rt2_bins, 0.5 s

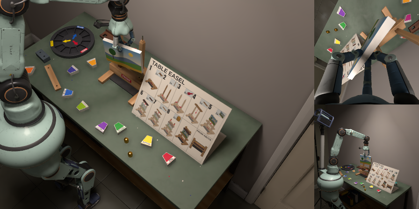R 399 -178 352, -3 0 -100, 96 27 -3, 10, tips 0 -19 146, 6 8 142, -6 8 142. Base. Camera -227 -939 1304, 43 39 -81, 67 -74 0

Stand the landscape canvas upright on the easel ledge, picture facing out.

0 128 128 128 128 128 128 255 128 128 128 128 128 128 128 128 128 128 152 128
